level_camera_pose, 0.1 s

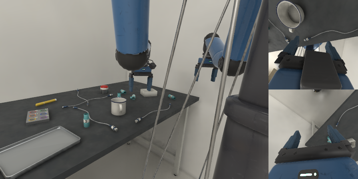R 428 161 863, 0 100 0, -100 0 -8, 94. L 41 211 764, -2 100 -3, 93 3 36, 94. Base. Camera 361, 1 27 96, 100 -5 0
R607540466500600500400500492094 L510553441498600497593503536094 B500500500

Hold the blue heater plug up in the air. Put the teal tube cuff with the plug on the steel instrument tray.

R607540466500600500407500537054 L512555439496600492596506528054
